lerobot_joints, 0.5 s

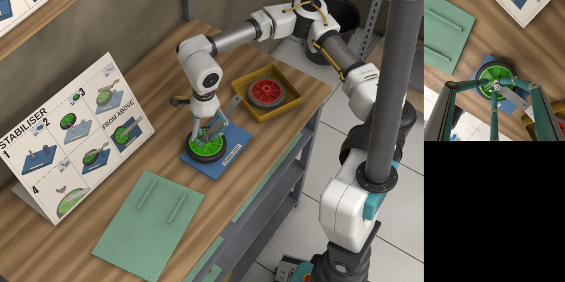R joints 102 35 -90 100 -86 92 -31, 517 -62 887, 0 0 -100, 10 -100 0, 32, tips 0 -22 199, 19 11 200, -19 11 200. Torso joints 251. Camera -55 762 2287, 32 -48 -82, -83 -55 0
{"j1.pos": 102.1, "j2.pos": 34.7, "j3.pos": -89.9, "j4.pos": 99.7, "j5.pos": -86.3, "j6.pos": 92.2, "j7.pos": -30.6, "grip.pos": 18, "thumb_x.pos": 0.0, "thumb_y.pos": -22.3, "thumb_z.pos": 199.3, "index_x.pos": 19.4, "index_y.pos": 11.2, "index_z.pos": 199.6, "middle_x.pos": -19.2, "middle_y.pos": 11.0, "middle_z.pos": 199.7, "t1.pos": 250.5}

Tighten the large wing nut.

{"j1.pos": 102.2, "j2.pos": 34.6, "j3.pos": -90.1, "j4.pos": 98.9, "j5.pos": -86.1, "j6.pos": 92.1, "j7.pos": -8.6, "grip.pos": 13, "thumb_x.pos": 0.0, "thumb_y.pos": -16.4, "thumb_z.pos": 197.8, "index_x.pos": 12.0, "index_y.pos": 6.6, "index_z.pos": 197.6, "middle_x.pos": -11.8, "middle_y.pos": 6.7, "middle_z.pos": 197.7, "t1.pos": 250.6}
